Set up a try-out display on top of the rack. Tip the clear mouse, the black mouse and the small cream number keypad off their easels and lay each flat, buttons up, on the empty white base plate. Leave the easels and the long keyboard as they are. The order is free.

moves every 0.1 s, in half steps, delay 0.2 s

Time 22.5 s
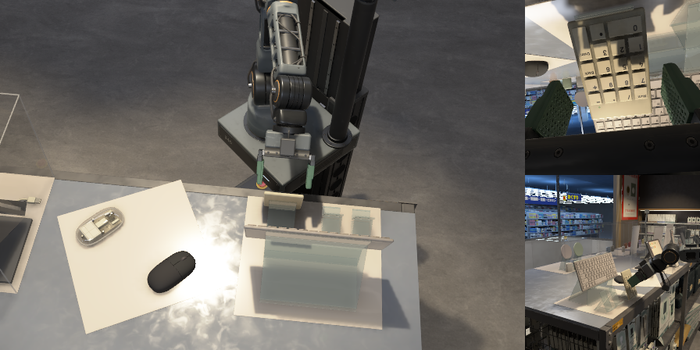C556 R519793436493567426600500490094e517758556

R499514488
R500508494
hold
hold
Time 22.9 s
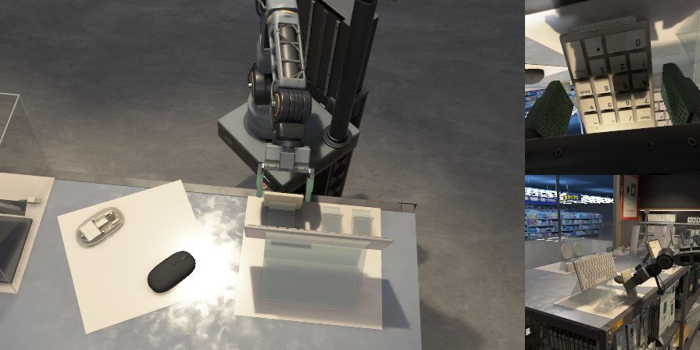C556 R519797433493567426600500490094e517758553

R500500500500500500493
hold
hold
R500500500500500500493
R498500500500500500493
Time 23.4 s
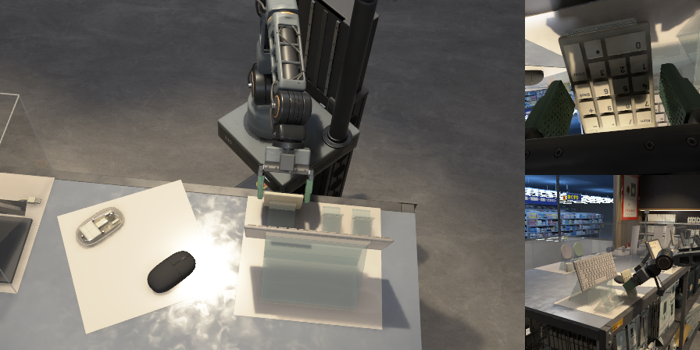C556 R519797433493567426600500490087e517758553

R498500500500500500493
hold
R500500502500500500493
R500496502500500500504
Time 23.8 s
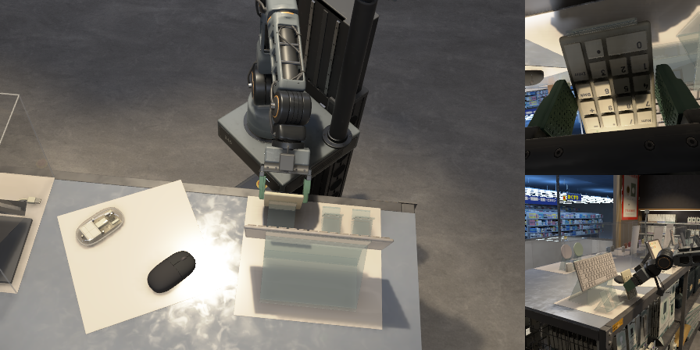C556 R519797433493567426600500490082e517758553

R500474502
R500450504
R501440518
R502440528
R501462520
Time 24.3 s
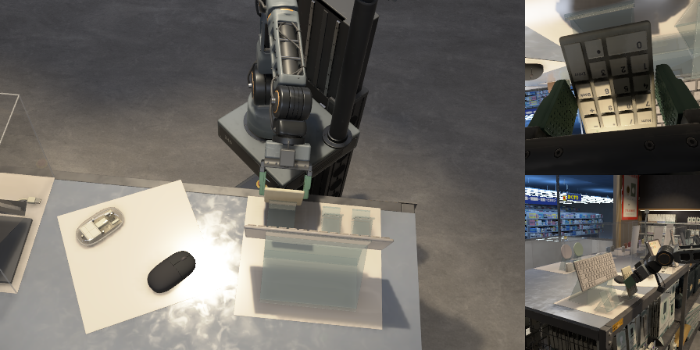C556 R519790434493567426600500490082e517758555

R500486506
hold
hold
R478500496503488516500
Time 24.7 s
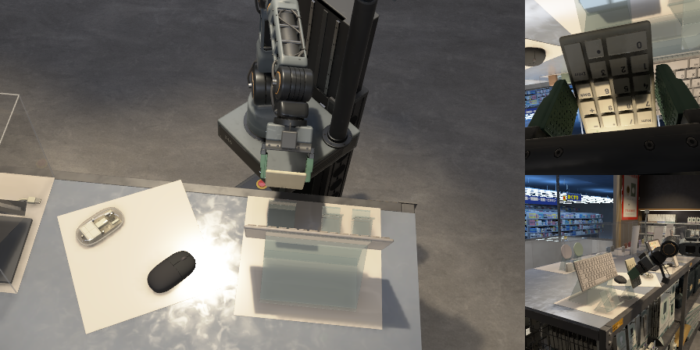C556 R519784437493567426600500490082e517758557

R451500488509476535500
R428500481514468549500
R416500480518460555500
R412504476520454559500
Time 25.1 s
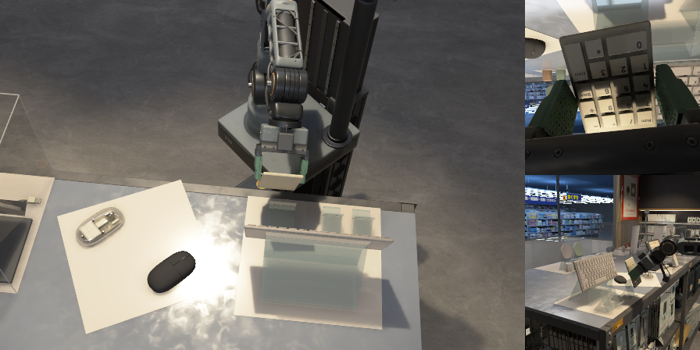C556 R512784435490569428599517503082e517758554

R410506470520452561500
R411510468520450561500
R413512466522450559500
R413516466524448556500
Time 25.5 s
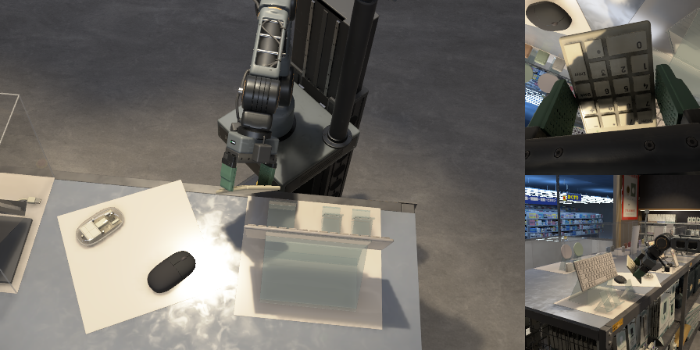C556 R493785430483574435576552539082e516758543

R415518466526448556500
R415518466530448554500
R417518468532448552500
R418522470534448552500
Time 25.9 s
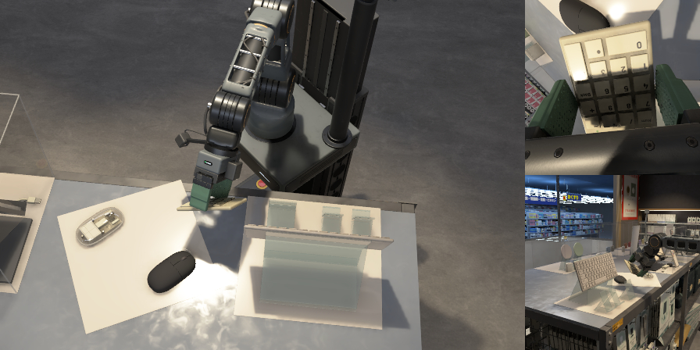C556 R475788423476578442528563572082e511761529

R420524472534446550500
R424524473536446548500
R428526477538448547500
R434528479535450546500
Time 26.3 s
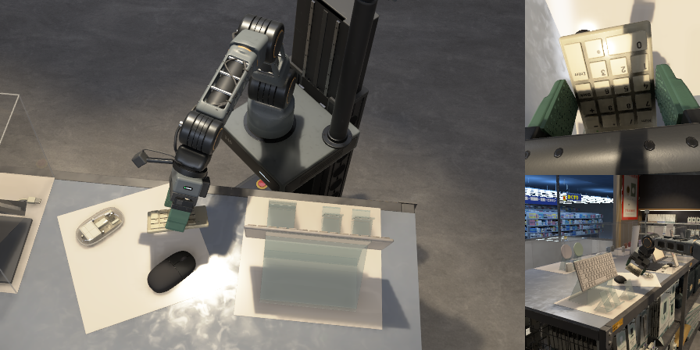C556 R457793416468582452475542587082e503767516

R442530480533456542500
R455536481524470528500
R469542484513482515500
R483538489
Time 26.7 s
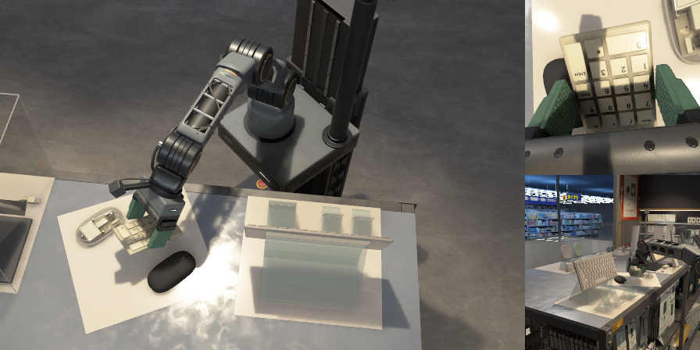C556 R443799412457582461438505578082e498774506

R492530495500498502500
R498522498
R498524498
R498516500
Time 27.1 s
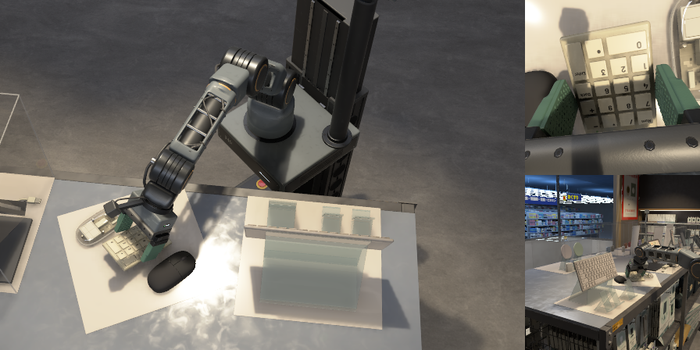C556 R440807409456581461434500575083e497775505

R500506500
hold
hold
R500502500500500500512
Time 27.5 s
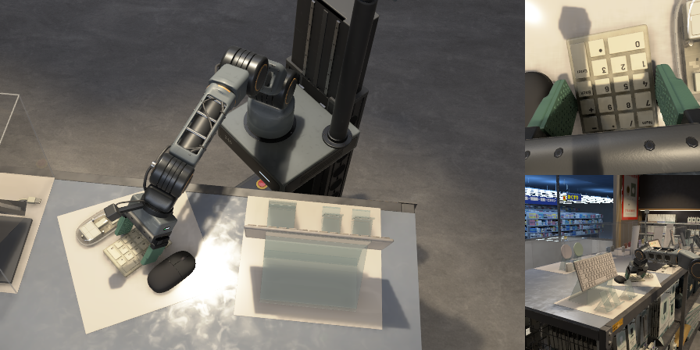C556 R440809409456581461434500575082e497775505

hold
hold
hold
hold
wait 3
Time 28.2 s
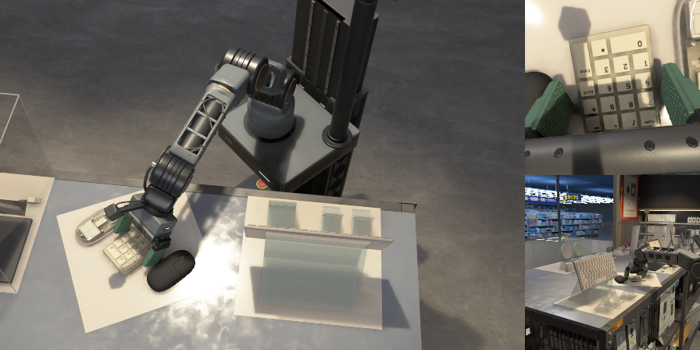C556 R440809409456581461434500575094e497775505

R504480504
R511458509
R526442522
R536442531
R543442539
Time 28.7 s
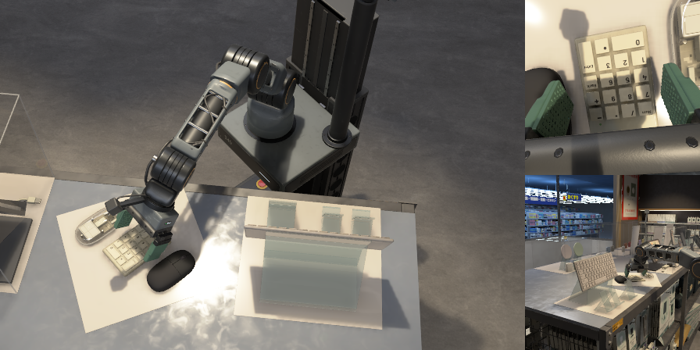C556 R442802412456581461434500575094e498773507

R545446541
R539454535
R530464526
R515482515
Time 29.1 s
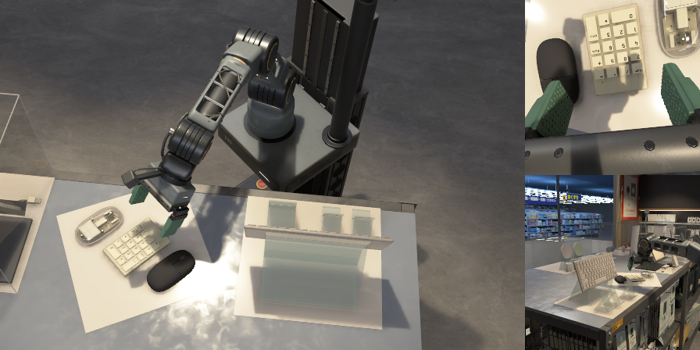C556 R452790420456581461434500575094e504767516

R504494506
hold
hold
hold
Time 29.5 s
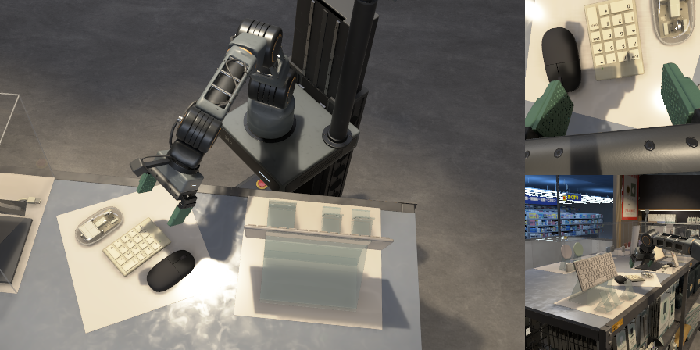C556 R454788422456581461434500575094e505765518

hold
hold
hold
hold
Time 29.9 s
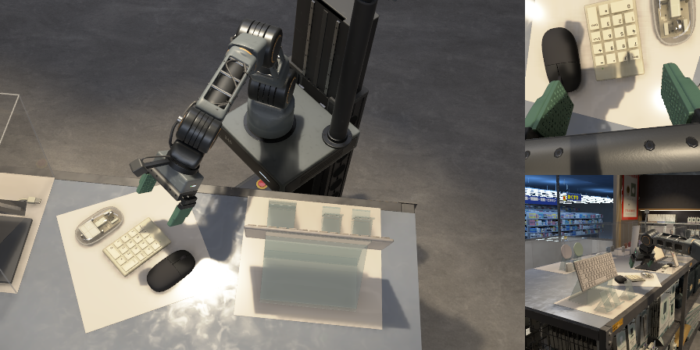C556 R454788422456581461434500575094e505766518

hold
hold
hold
hold
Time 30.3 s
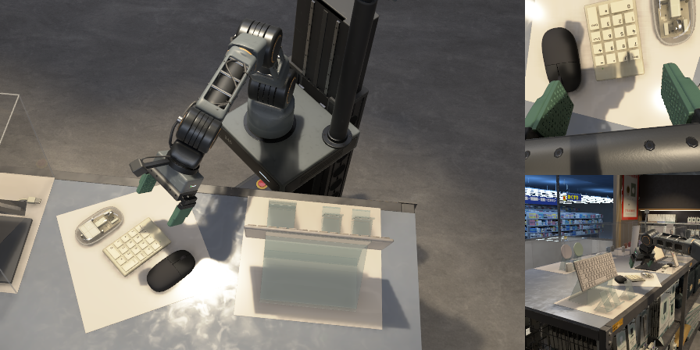C556 R454788422456581461434500575094e505766518

done
